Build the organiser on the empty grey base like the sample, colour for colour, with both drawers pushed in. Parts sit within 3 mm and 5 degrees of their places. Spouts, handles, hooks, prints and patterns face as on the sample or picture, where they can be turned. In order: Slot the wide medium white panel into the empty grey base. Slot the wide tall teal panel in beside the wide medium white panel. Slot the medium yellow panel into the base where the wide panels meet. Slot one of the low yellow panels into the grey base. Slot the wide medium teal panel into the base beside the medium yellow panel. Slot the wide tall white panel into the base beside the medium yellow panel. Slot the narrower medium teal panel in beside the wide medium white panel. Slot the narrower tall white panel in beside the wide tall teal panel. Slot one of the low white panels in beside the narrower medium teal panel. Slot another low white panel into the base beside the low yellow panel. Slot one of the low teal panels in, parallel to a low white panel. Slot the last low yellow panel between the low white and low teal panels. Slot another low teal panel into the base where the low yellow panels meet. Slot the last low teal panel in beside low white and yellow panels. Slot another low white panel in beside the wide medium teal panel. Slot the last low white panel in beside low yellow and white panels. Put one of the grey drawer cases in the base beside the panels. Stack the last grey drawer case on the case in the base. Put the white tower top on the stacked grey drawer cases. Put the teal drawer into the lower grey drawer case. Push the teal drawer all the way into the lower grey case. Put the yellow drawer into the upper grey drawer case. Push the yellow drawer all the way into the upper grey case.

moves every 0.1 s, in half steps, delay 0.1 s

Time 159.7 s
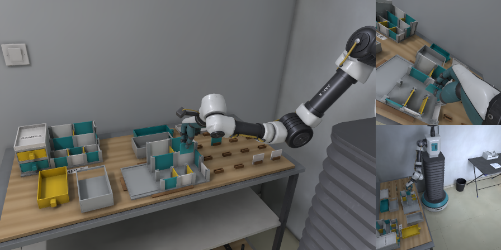C526 R503635475487599498460497592000t515539624i524554625m506553626r490543556l478541551e598611465

R481552491
R494540498
R500520500
hold
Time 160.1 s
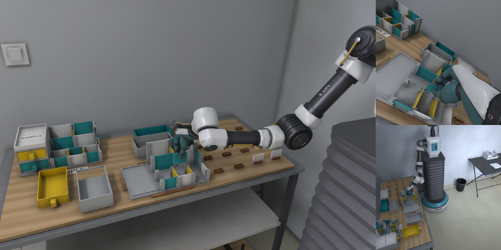C526 R499645473486599499460496592000t515539624i524554625m506553626r490543556l478541551e595610460

R502496498
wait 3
R504496500
R506496500
hold
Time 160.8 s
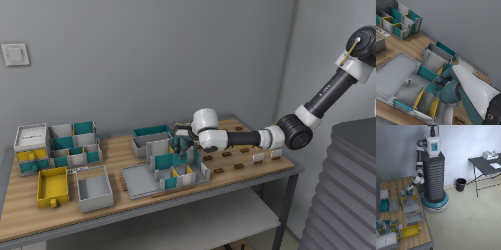C526 R499645473486599498460496592000t515539624i524554625m506553626r490543556l478541551e595610460

hold
hold
R500504500502498498500
R498512502502498494500
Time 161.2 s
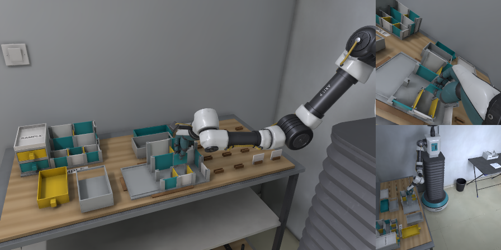C526 R499645473486599498460496592000t515539624i524554625m506553626r490543556l478541551e596610461

R498516502
R500512500500498498500
R502508498
hold
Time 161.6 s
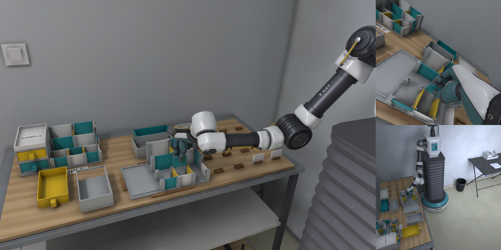C526 R498649474488599499459496591000t515539624i524554625m506553626r490543556l478541551e594610460

hold
hold
R502510500
R502526500
R504538498
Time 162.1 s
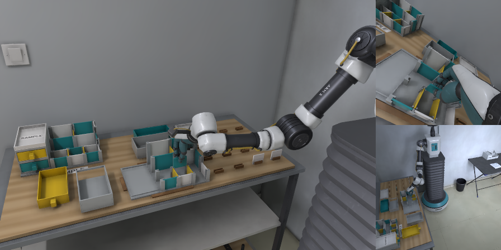C526 R498650474488599499459496591000t515539624i524554625m506553626r490543556l478541551e595610460

R502538498t501513496m500491496
R502530498
R502520498
hold
